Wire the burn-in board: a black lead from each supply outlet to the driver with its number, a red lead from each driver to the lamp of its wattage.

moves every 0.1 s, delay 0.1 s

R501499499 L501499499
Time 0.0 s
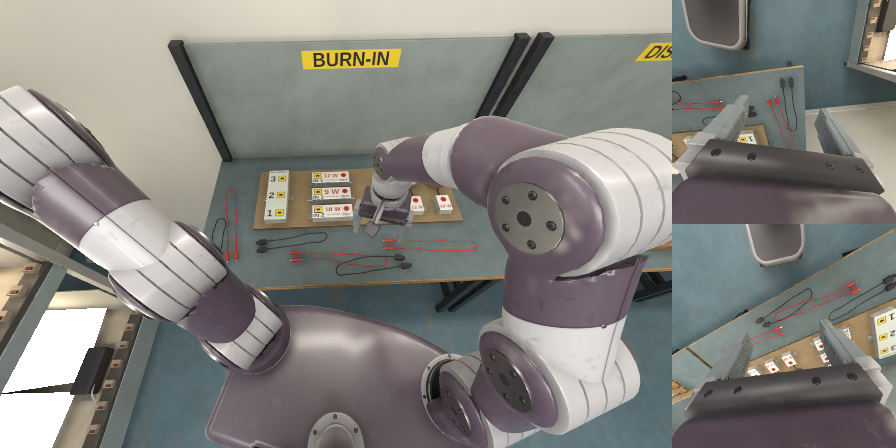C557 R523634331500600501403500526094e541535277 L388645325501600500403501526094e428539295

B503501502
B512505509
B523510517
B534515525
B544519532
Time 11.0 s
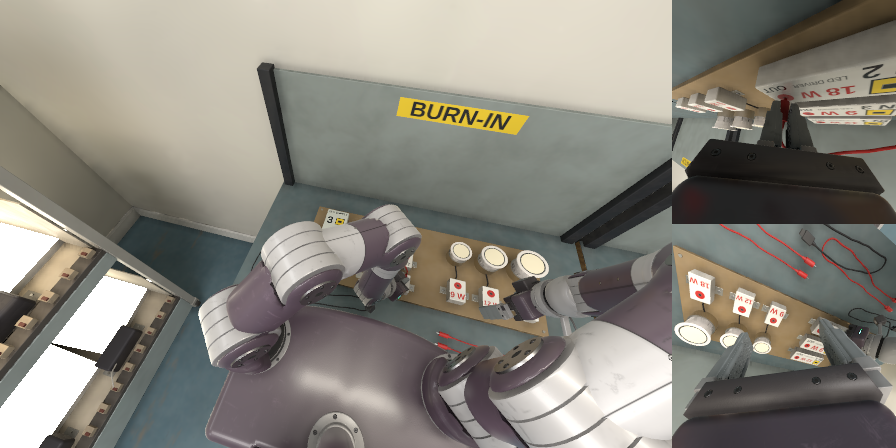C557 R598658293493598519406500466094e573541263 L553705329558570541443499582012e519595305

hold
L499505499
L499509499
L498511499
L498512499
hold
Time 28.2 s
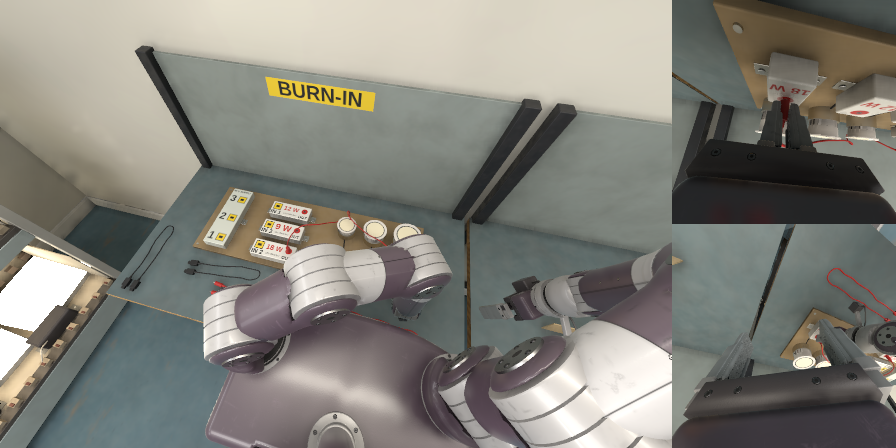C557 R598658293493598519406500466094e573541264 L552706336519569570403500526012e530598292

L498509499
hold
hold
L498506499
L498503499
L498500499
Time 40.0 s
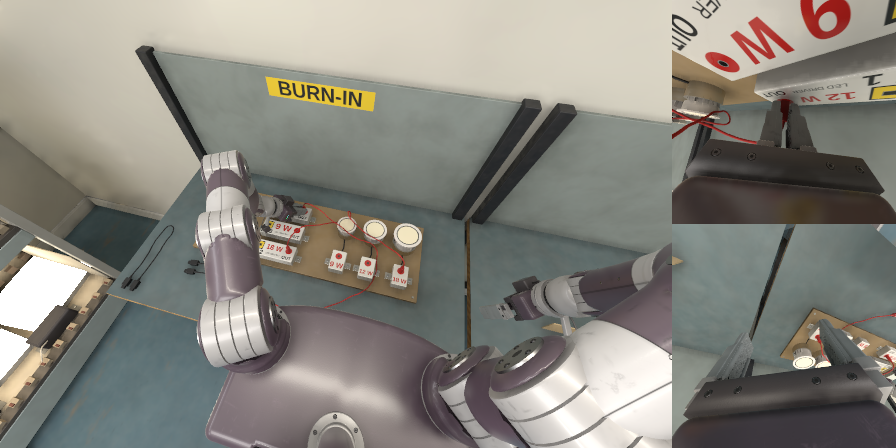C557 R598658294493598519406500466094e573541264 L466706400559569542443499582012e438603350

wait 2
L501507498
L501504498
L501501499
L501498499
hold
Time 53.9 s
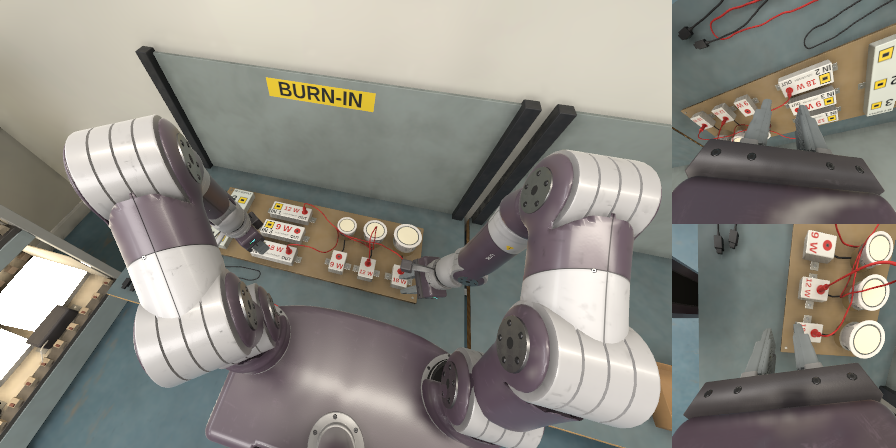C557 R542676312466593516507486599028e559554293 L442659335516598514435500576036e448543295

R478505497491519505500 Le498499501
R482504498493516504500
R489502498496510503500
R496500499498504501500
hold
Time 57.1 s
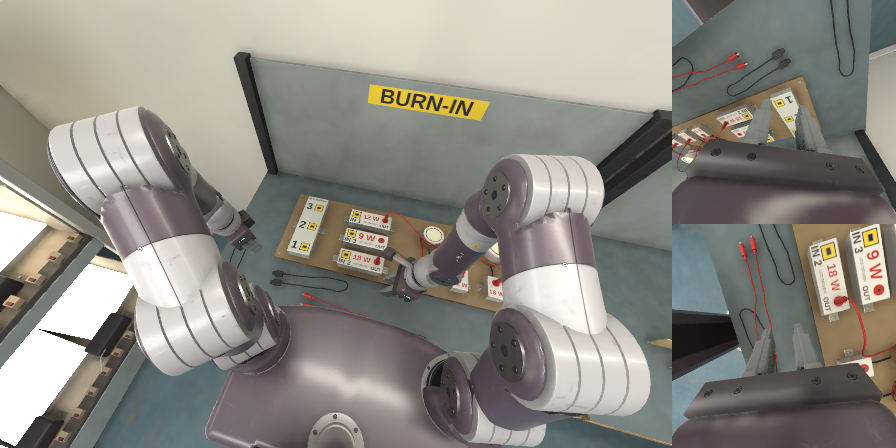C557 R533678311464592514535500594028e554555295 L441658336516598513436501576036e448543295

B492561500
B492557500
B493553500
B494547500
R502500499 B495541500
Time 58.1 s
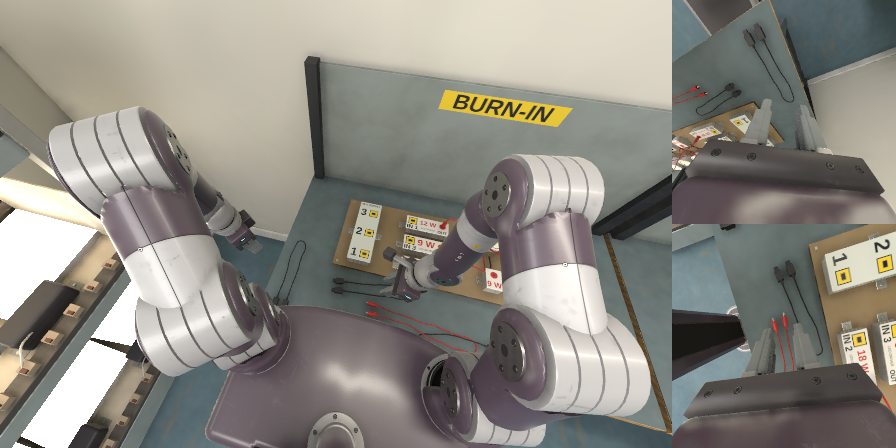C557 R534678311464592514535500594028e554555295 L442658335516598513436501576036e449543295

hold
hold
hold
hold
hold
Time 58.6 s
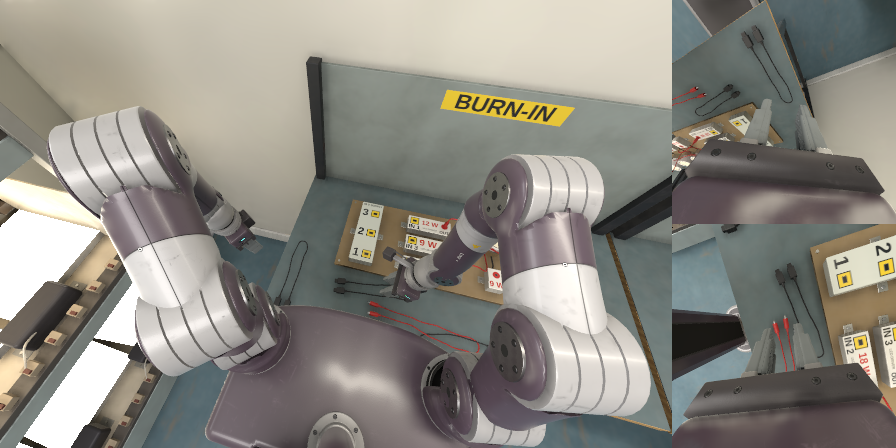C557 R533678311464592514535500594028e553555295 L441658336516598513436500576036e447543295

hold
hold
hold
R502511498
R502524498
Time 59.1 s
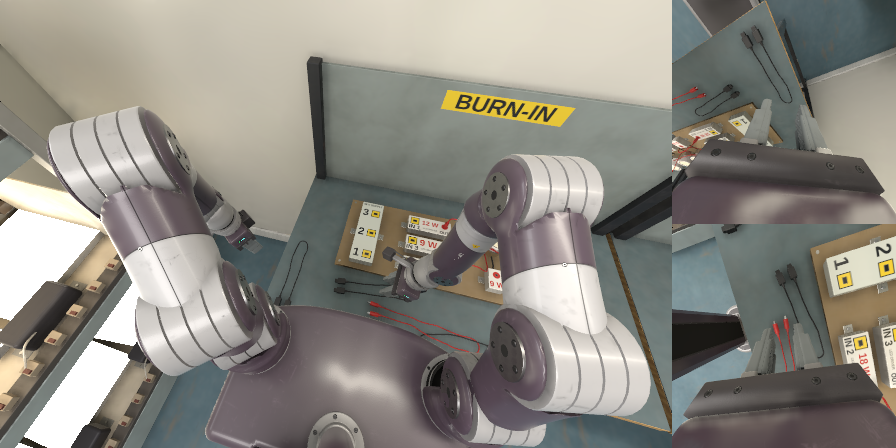C557 R533678311464592514535500594028e554557296 L441658336516598513436501576036e448543295

R503534498
R503541497
R503543496
R503540496
R502532497
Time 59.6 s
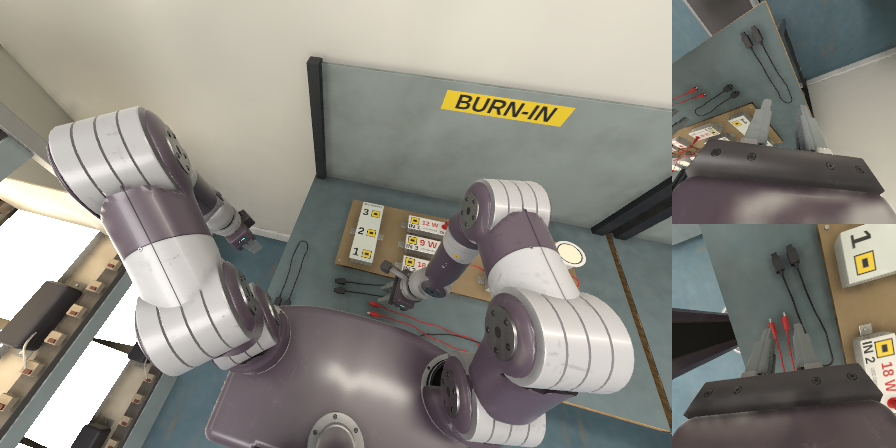C557 R534699310463592513535501594028e556579302 L441658335516598513436501576036e448543295

R501524498501500500500
R501513498
R501503499
hold
hold
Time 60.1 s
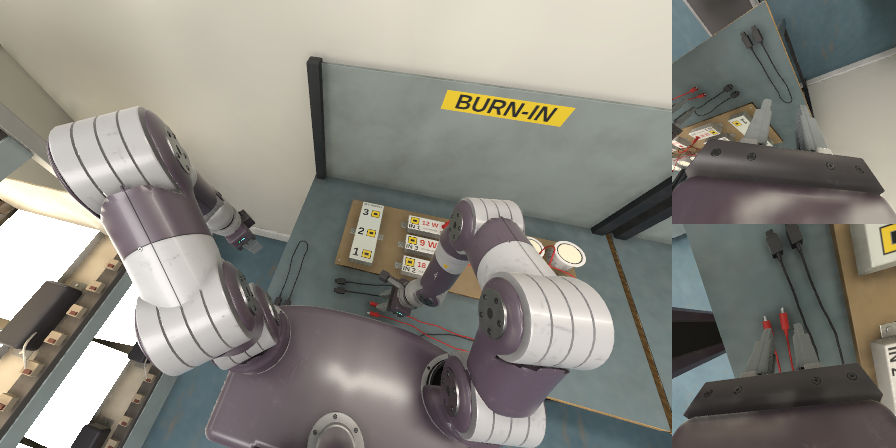C557 R534708309463592513535500594028e556586303 L441658335516598513436501576036e448543295

R497503500502500506491
R494508502504500512500
R494509502506500514500
R495509502506501515500
R495509501505501515500
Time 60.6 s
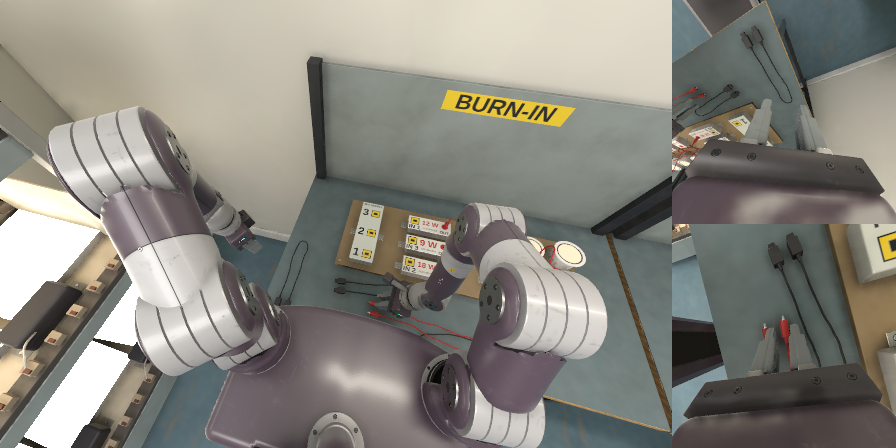C557 R532712310448583519535500594019e565596305 L441658335516598513436501576036e448543295

R496509500505500514500
R497511500504500510500
R499512500503500505500
R499510499502500502500
R500507499
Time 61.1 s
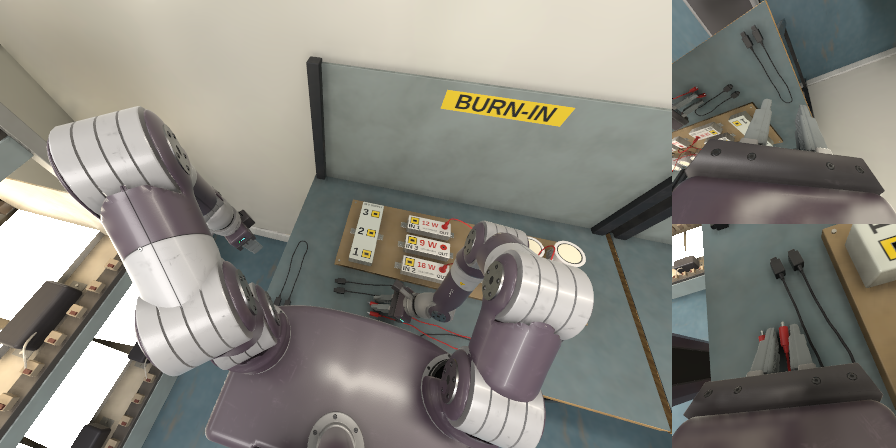C557 R530718311434571525535500594019e572609305 L441658335516598513436501576036e448543295

hold
hold
R500500499500500500481
hold
hold
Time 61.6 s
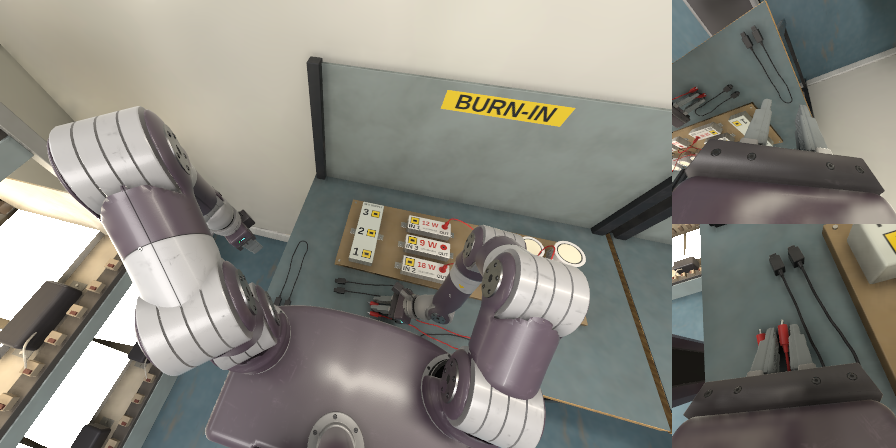C557 R530719311433570525535500594012e572610305 L441658336516598513436501576036e448543295

hold
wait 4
R500498500
R502486500
R503472500499498500500
R507465499499490499500
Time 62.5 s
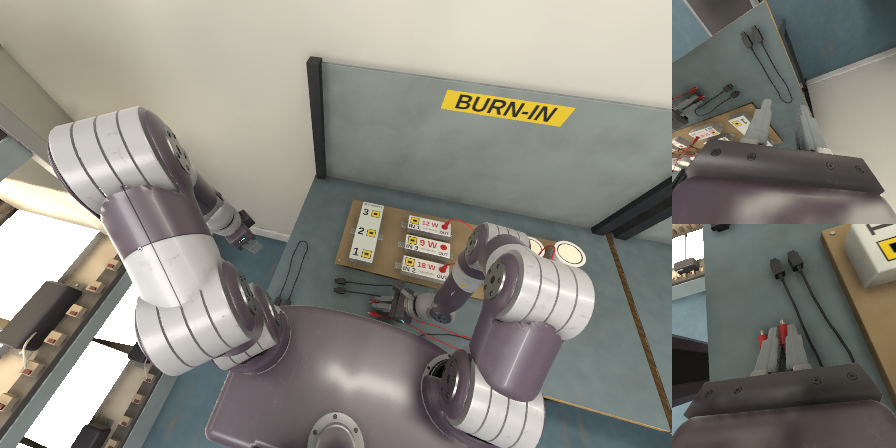C557 R531713311434571524535500594012e572603304 L441658335516598513436501576036e448543295

R512463499500482498500
R520463499499477496500
R527466499498475494500
R534472501499476492500
R539478502500477490500
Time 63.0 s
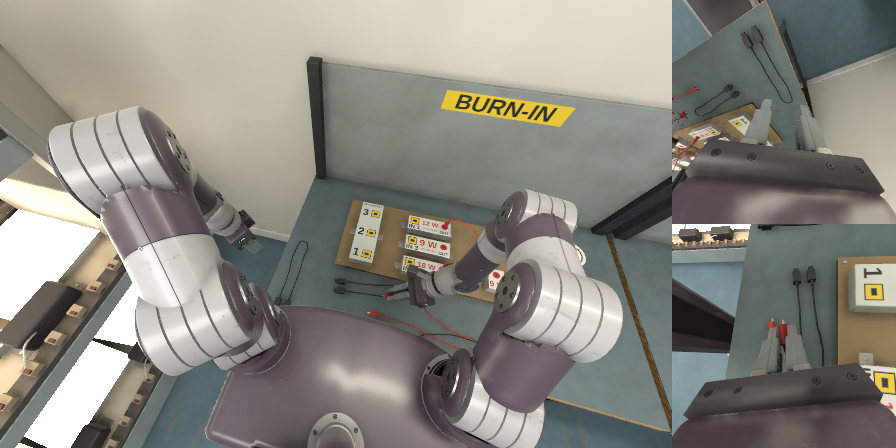C557 R543695311437577498496500600012e577581305 L441658335516598513436501576036e448543295

R544483504502477488500
R548488506503478486500
R549492506504480485500
R550495507506481484500
R550498509508481483500
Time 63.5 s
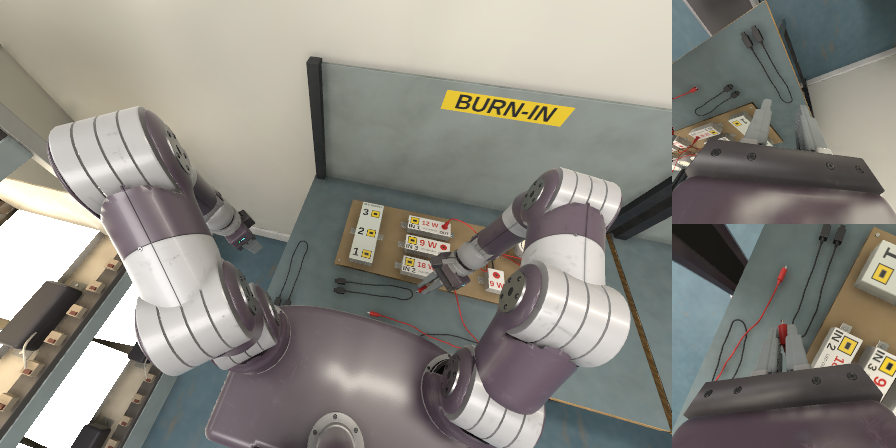C557 R566689314459590484461499592012e579572304 L441658335516598513436501576036e448543295

R549499510509483482500
R550500510510484482500
R550500511512485482500
R549500512514487482500
R548499512515488482500
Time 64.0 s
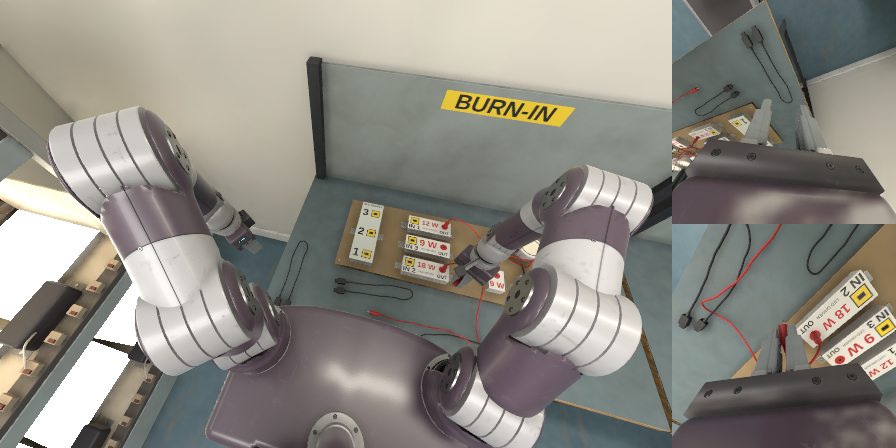C557 R595689321496600497434499575012e583567300 L441658335516598513436501576036e448543295

R547498512516489482500
R546498512518490483500
R545497513519491484500
R543496513519493484500
R542498512520494484500
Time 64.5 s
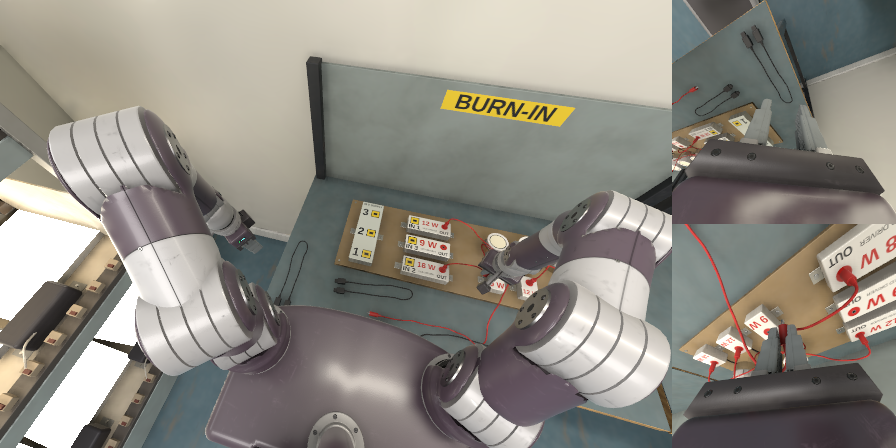C557 R619689328523592530422499562012e586573288 L441658335516598513436501576036e448543295

R540502511520495485500
R532510509519497486500
R523517507517499487500
R512520503510500492500
R505519500504500496500e496530493 Le500500501
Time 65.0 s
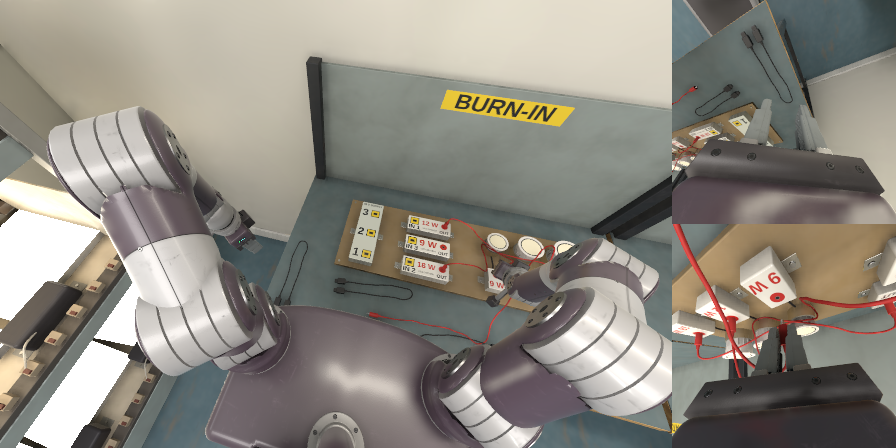C557 R634696332540572557418500558012e591589283 L441658336516598513436500576036e447543295

R501512499
hold
R499499499
hold
hold
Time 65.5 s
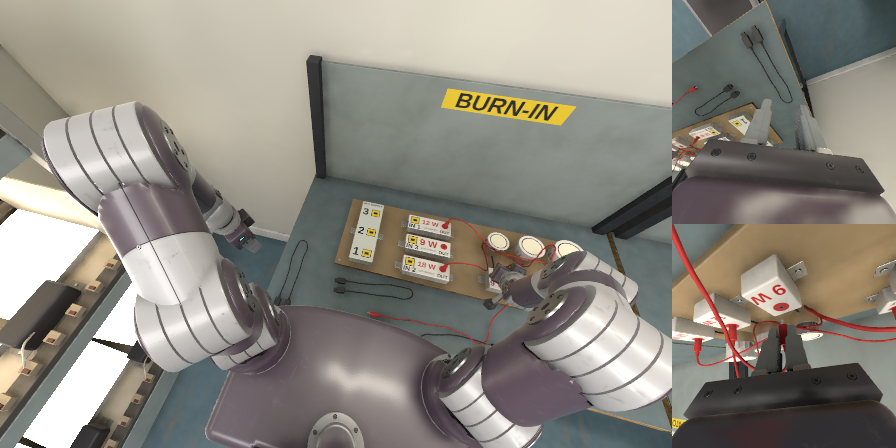C557 R635698332541571557418500558012e590593281 L441657336516598513436500576036e448542295

hold
R498504499
R498508499
R499509499
R499508499
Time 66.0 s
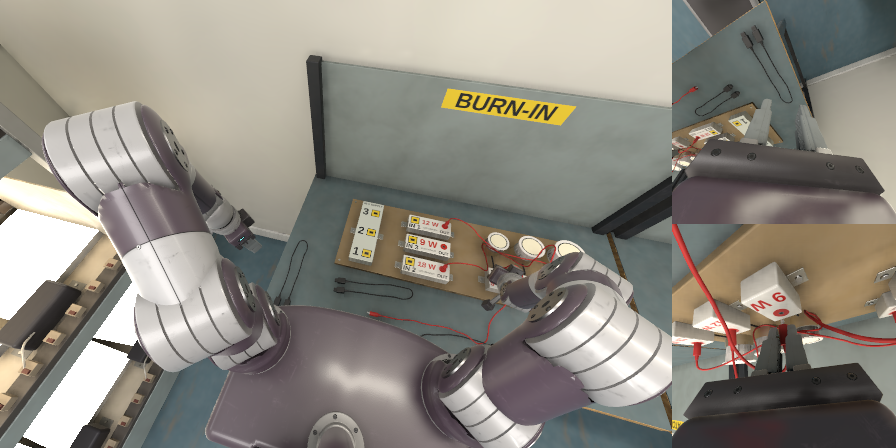C557 R634701332541571557418500558012e590596282 L441657336516598513436500576036e448542295

R499507499
R499507499
hold
hold
R499502499
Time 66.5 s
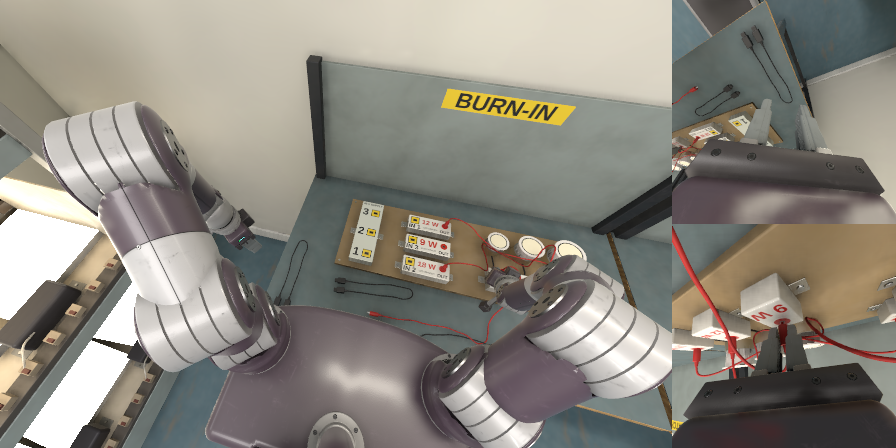C557 R634704332541570558418500558012e591599283 L441657336516598513436500576036e448542295

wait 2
R499505499
R499508499
R499510499
R499511499
R499510499
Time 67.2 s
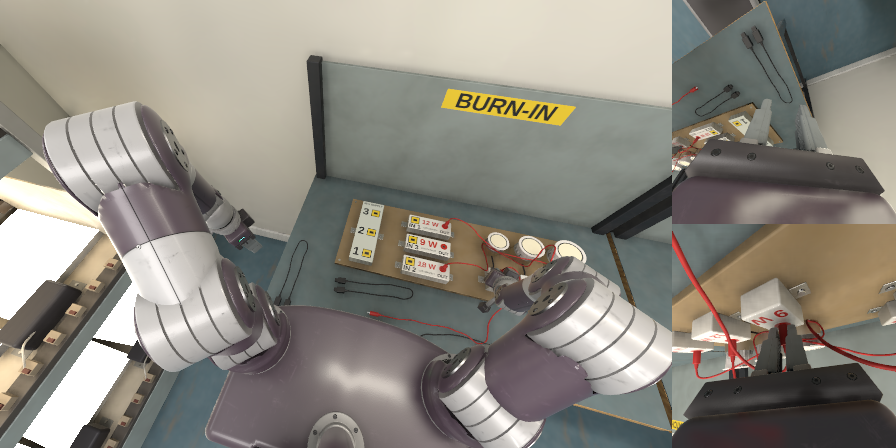C557 R635705333542569559418501558012e592601283 L441657336516598513436500576036e448542296

hold
hold
R499507499
R499504499
R500501500
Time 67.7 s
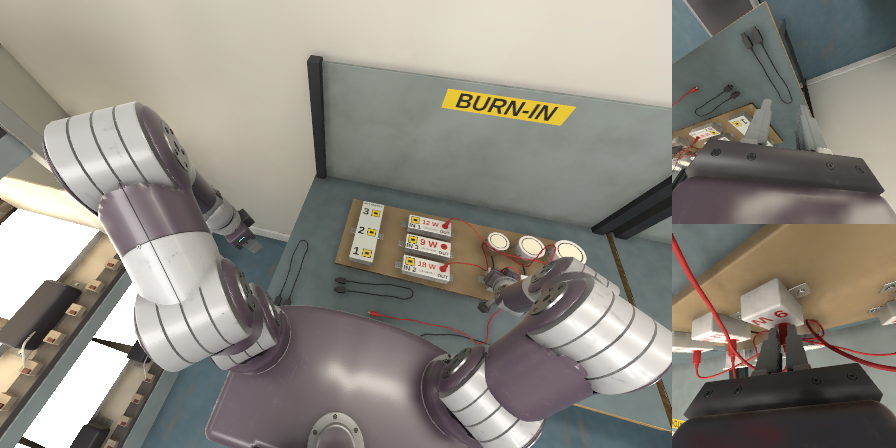C557 R635705333542570558418500558012e592600283 L441657336516598513436500576036e448542296

R500498500
R500497500
hold
hold
R500497500501500500516
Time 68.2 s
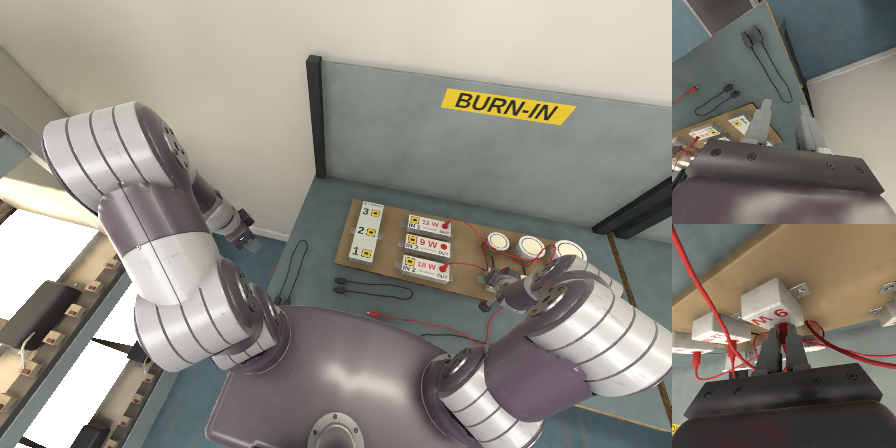C557 R634705332541571557418500558012e591599283 L441657336516598513436500576036e447542295

hold
hold
hold
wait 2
R498498498
R494488493
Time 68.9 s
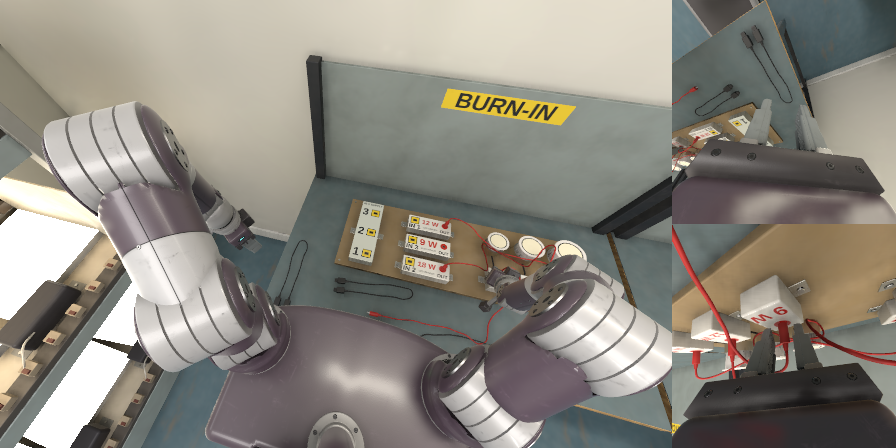C557 R634704332541571558418500558028e591599283 L441657336516598513436500576036e447542295

R488478488499501501500e495474496 Le500500501
R479475482495507504500e486464499 Le500500500
R470478480490513508500
R459487480488516511500
R451496482488516512500
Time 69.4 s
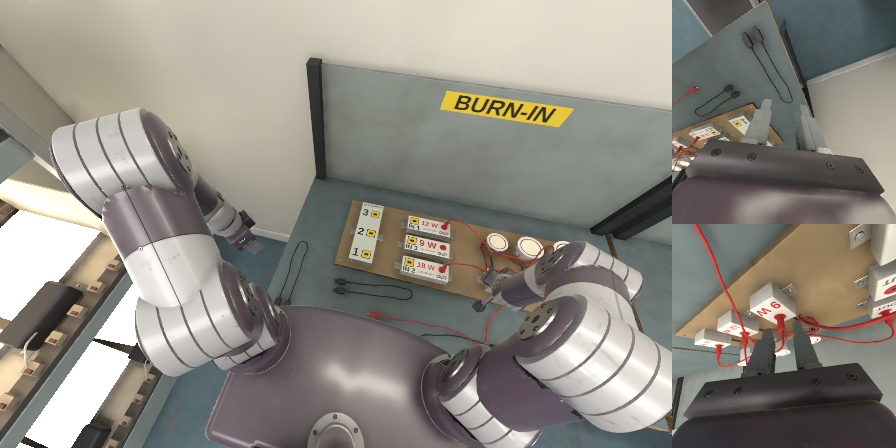C557 R621696324541581542429500571028e582583283 L441659336516598513436501576036e448543296

R449500483488517513500
R448501483489517515500
R447502484490517516500
R448502485491517515500
R446501484492517516500
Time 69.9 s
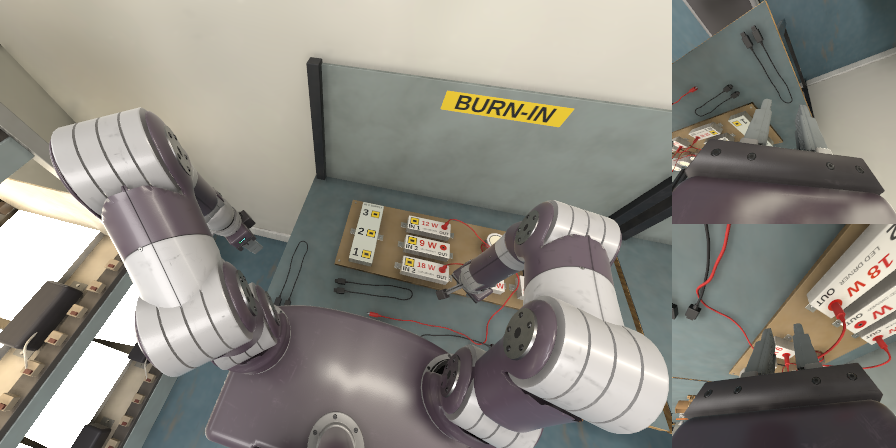C557 R593696315526596513456500590028e571573294 L441659336516598513436500576036e448543295

R446500485493517517500
R447501486494517518500
R447502487495518518500
R446502488497518518500
R447502491498517518500
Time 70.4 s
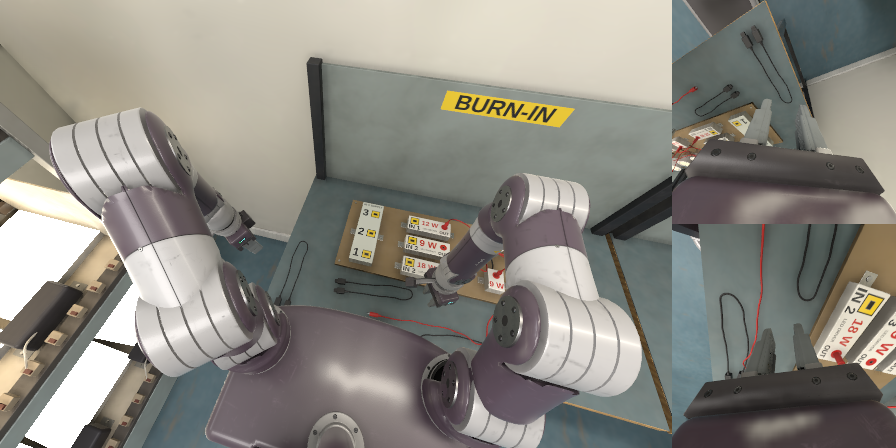C557 R564697308497600499488500599028e563570299 L441659335516598513436501576036e448543295

R448503493499517519500
R449506494500518519500
R454513491502517517500
R460519488503514516500e491528483 Le500500501
R474522489502510512500e497529494 Le500500502
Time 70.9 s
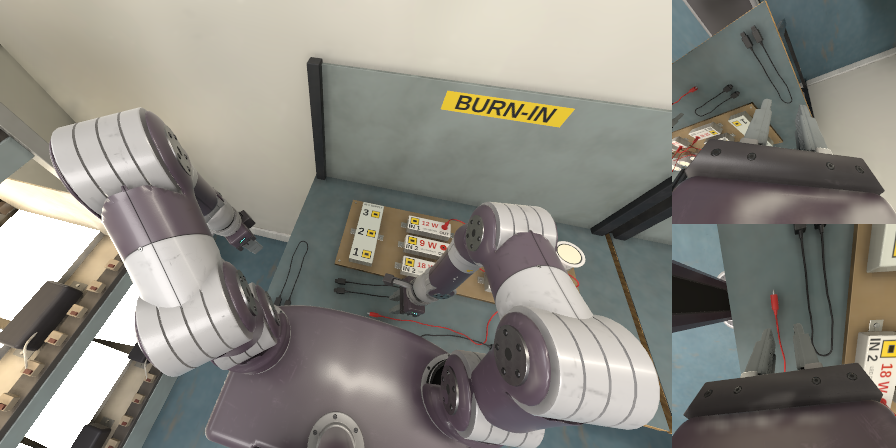C557 R538703304467594506518500598028e556579293 L441658336516598513436501576036e448543296

R487522494502506507500e500526501 Le500500502
R495514497
hold
hold
hold
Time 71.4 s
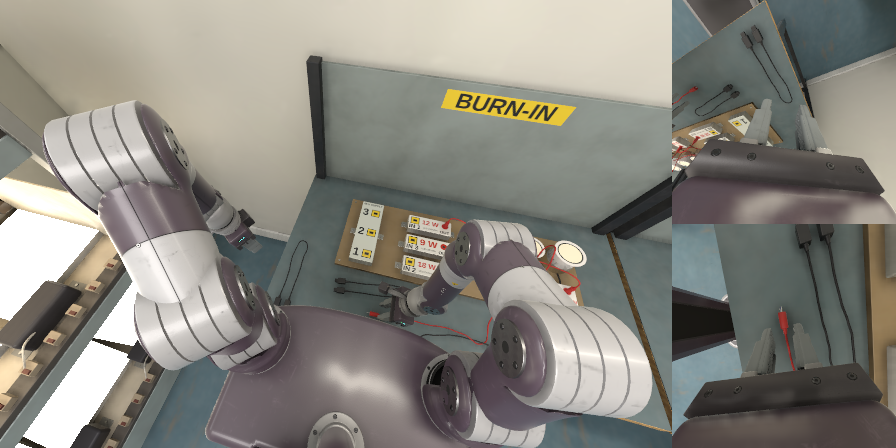C557 R534708302462592509523500597028e556586293 L441658335516598513436501576036e448542296

R497503500501500506500
R493506501503500513500e518518513
R493508501504500515500e522524515 Le500500501
R494509501503500515500
R495509501503500515500
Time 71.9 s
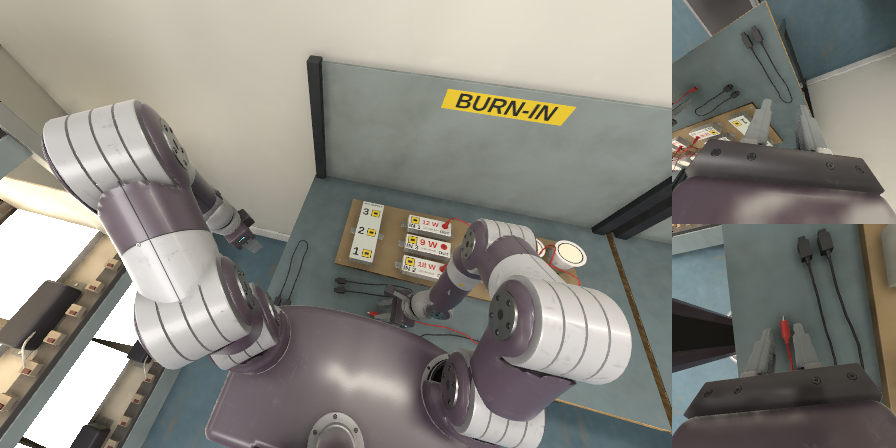C557 R531712302444582513523501597028e565595298 L441657335516598513436500576036e447541296

R495509500504500514500
R496511499503500510500
R498512500502500506500
R500510499
R500506499
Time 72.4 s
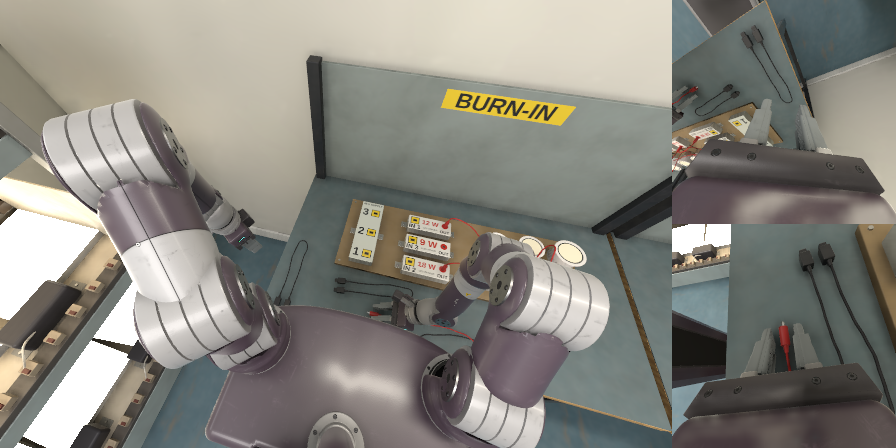C557 R529718303431570516522500597028e572608298 L441657336516598513436501576036e447541296

R500503500
hold
hold
hold
R500501499500500500472
hold
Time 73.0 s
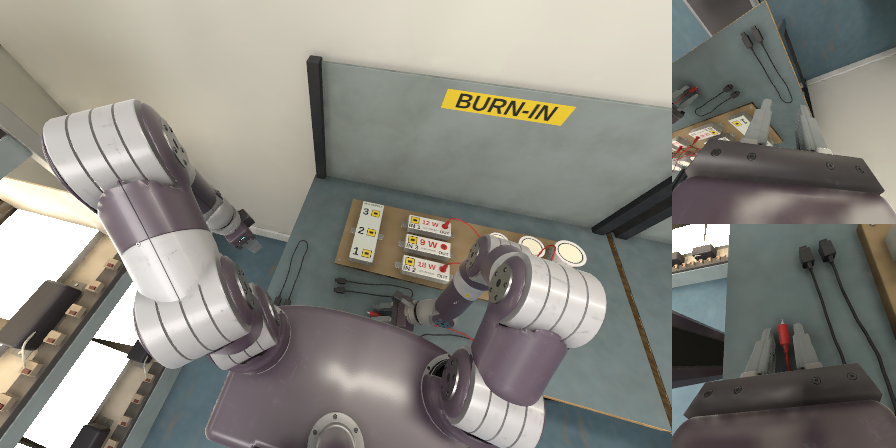C557 R529718303431570516522500597027e572609299 L441657336516598513436501576036e448542296

hold
hold
hold
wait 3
R500493501
R501480501
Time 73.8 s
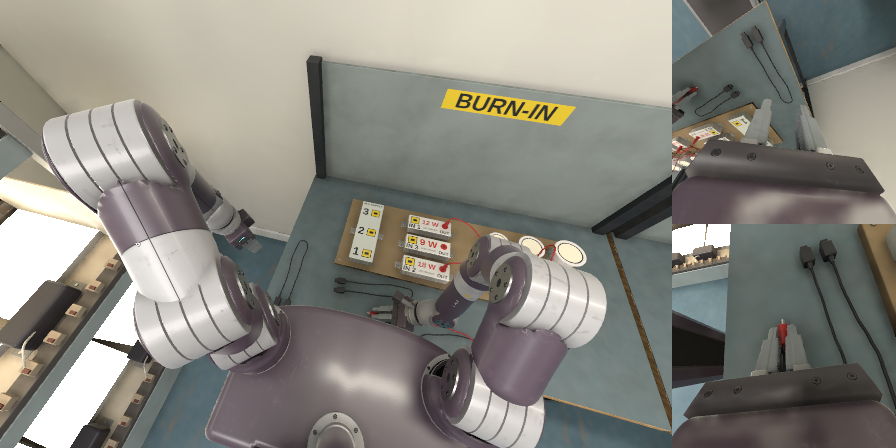C557 R529718303431570516523500597012e572608299 L441657336516598513436500576036e447542296

R504466503500497498500
R509456507499492497500
R516454513498488494500
R524456520498486489500
R532464526499486484500
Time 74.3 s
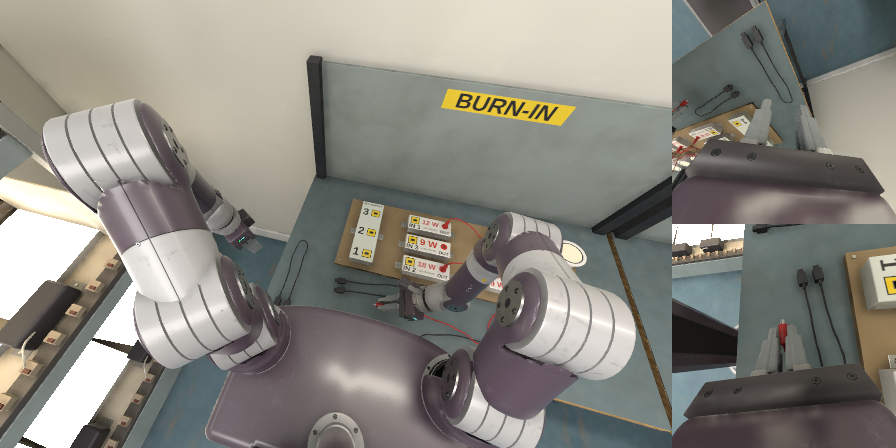C557 R535698308436576507511500599012e570582299 L441657336516598513436501576036e448542296

R539475532499487481500
R542485535500489478500
R542493536501491476500
R539498534502492476500
R538500533503493476500
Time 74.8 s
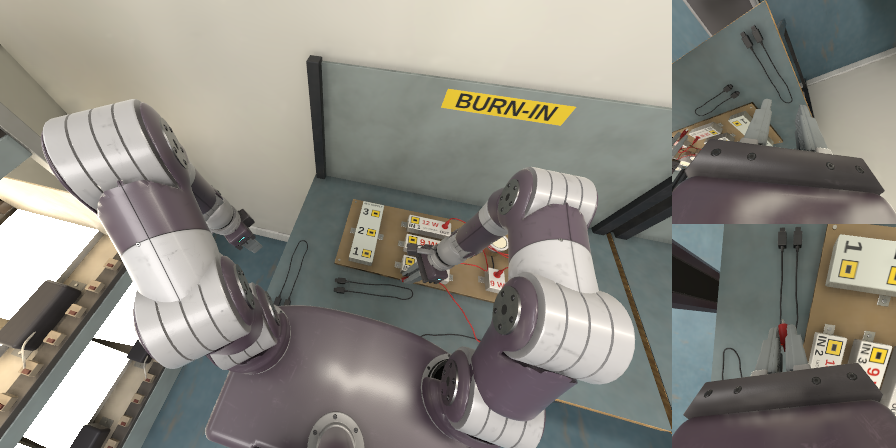C557 R556688326468595496490501599012e567568305 L441657335516598513436500576036e447541296

R538500531504494475500
R536500530505495475500
R534499530505495475500
R532498529506496475500
R532497529507496475500
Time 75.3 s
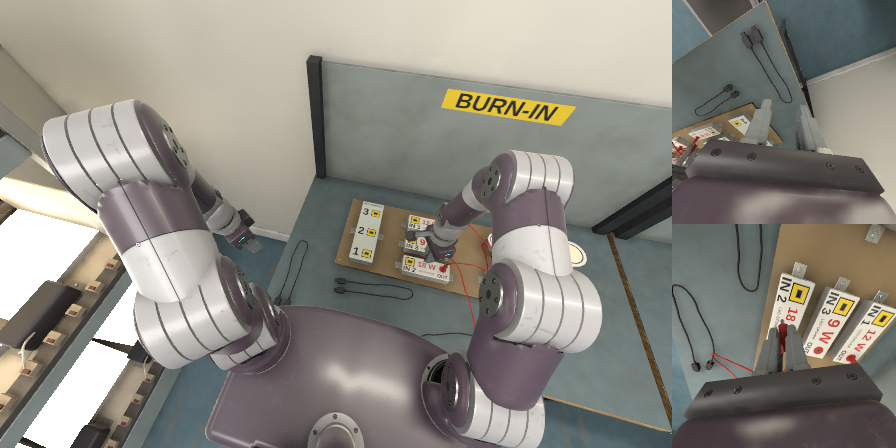C557 R575689342512599501480501598012e562570310 L441657335516598513436500576036e447541295

R531496528507497475500
R530497527507498474500
R528501525507498475500
R522507521507498476500
R515512514507498478500
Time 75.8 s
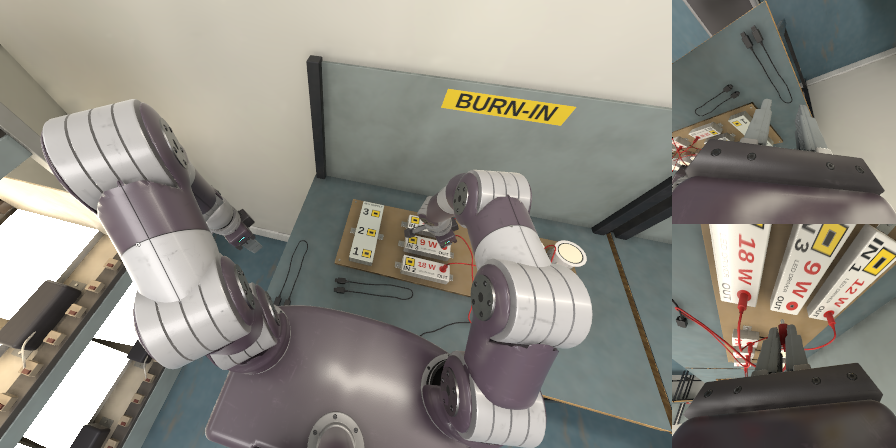C557 R591689356554583512476501597012e556584312 L441657335516598513436501576036e448541296

R509517508506498484500
R505520503503499492500
R502517501
hold
R500501499
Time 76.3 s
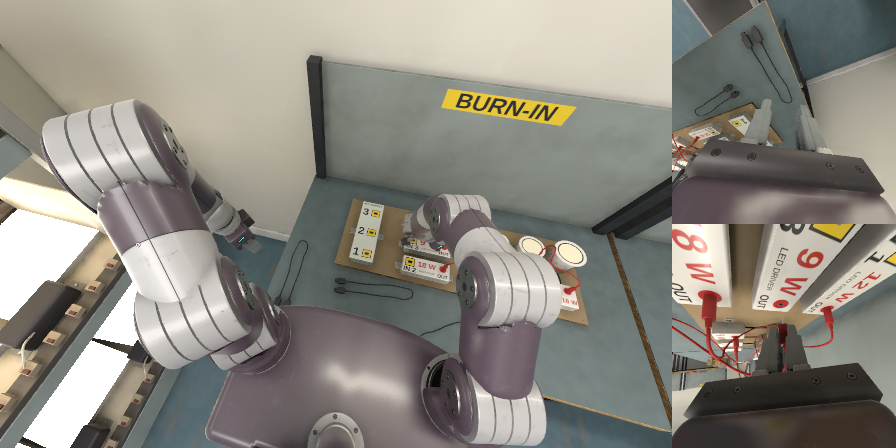C557 R595698359568571517475501597012e553597314 L441657335516598513436501576036e448541295

hold
hold
R501504500
R501509500
R501510499
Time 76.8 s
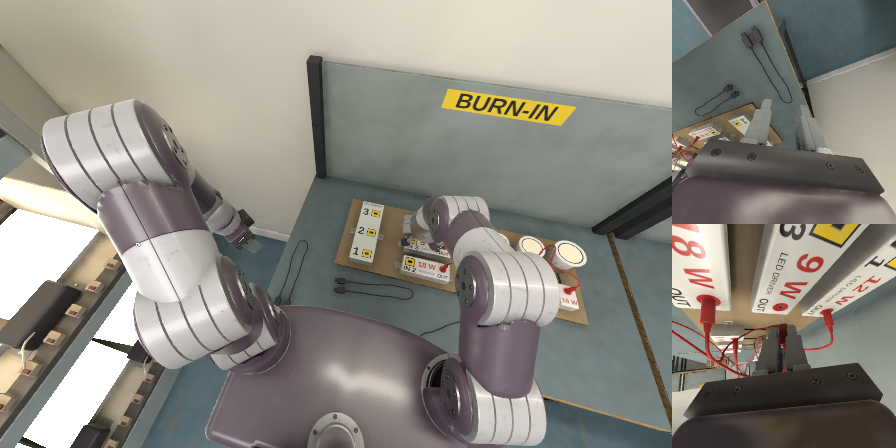C557 R595700360568571518475501597012e553599315 L441657335516598513436501576036e448541296

R500509499
R500509499
R500507499
R500505498
hold
